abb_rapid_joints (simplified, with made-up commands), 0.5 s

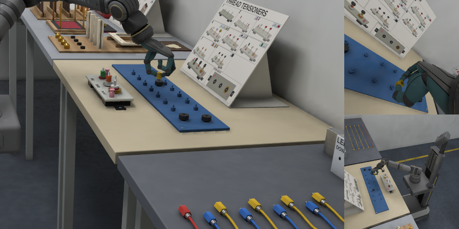R joints 128 -51 88 102 74 52 -38, 543 -101 77, 1 0 -100, 94 -34 1, 5, tips 15 26 91, 15 48 92, 6 38 53. Torso joints 439. Base. Camera 35 -1536 470, 34 89 -31, 94 -33 8
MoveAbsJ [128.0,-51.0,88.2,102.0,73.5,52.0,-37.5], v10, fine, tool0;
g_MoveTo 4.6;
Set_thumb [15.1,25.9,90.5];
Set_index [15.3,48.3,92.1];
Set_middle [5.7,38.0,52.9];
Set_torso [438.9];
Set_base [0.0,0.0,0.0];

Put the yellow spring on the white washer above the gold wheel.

MoveAbsJ [101.4,-46.3,65.6,125.7,71.0,54.7,-52.0], v300, fine, tool0;
g_MoveTo 0.0;
Set_thumb [15.7,34.2,86.9];
Set_index [17.1,39.0,86.8];
Set_middle [5.7,37.6,53.5];
Set_base [0.1,-0.2,0.0];
